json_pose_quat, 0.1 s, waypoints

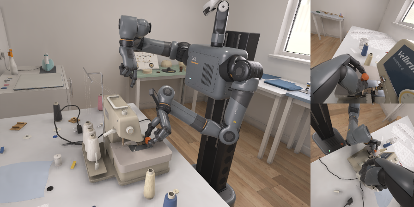R 520 -89 1068, 22 -52 -83, -16 82 -55, 0, tips 35 77 95, 30 110 121, 6 40 65, -13 38 60. L 509 168 867, 73 3 -69, 18 -97 15, 6, tips 16 -31 123, 25 -62 125, 6 -45 64, -14 -43 56. Base. Camera 849 767 1312, -47 -79 -38, -87 49 6
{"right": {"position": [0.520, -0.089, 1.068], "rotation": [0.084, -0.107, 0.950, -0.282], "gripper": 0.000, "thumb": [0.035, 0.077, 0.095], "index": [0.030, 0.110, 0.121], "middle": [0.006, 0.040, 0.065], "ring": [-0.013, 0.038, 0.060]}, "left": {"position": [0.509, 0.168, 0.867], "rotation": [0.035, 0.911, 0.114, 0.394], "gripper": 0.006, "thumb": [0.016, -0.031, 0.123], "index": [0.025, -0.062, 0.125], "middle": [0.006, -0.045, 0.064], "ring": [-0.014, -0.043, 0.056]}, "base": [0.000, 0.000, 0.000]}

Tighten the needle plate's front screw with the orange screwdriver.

{"right": {"position": [0.520, -0.089, 1.067], "gripper": 0.001, "thumb": [0.035, 0.077, 0.094], "index": [0.029, 0.110, 0.121], "middle": [0.006, 0.040, 0.066]}, "left": {"position": [0.509, 0.168, 0.862], "rotation": [0.032, 0.911, 0.121, 0.394], "gripper": 0.000, "thumb": [0.021, -0.043, 0.120], "index": [0.024, -0.052, 0.121]}}
